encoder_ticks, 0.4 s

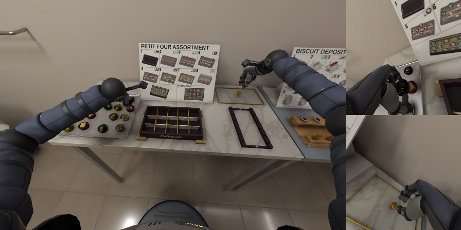R joints 84 42 -78 54 72 -58 16, 741 -377 77, 1 0 -100, 100 -3 1, 14, tips 15 32 124, 24 62 125, 7 61 125, -10 40 66, -21 39 59. L joints 61 48 -60 114 32 -96 75, 574 250 62, 10 4 -99, -90 -42 -11, 24, tips 16 -20 107, 16 -74 107, 6 -45 65, -10 -41 58, -22 -41 53. Torso joints 624. Base. Head 2 48. Camera 129 3 484, 67 3 -74, 4 -100 0
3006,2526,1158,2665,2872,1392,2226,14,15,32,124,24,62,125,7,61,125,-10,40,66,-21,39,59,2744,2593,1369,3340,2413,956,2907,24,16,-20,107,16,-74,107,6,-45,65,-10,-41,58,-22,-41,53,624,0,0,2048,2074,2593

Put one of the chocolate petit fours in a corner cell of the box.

3007,2526,1159,2665,2872,1392,2226,14,15,32,124,24,62,126,7,61,125,-10,40,66,-21,39,59,2836,2400,1241,3277,2384,736,3161,9,17,-23,106,16,-71,106,6,-45,65,-10,-41,58,-21,-41,53,624,0,0,2048,2073,2594
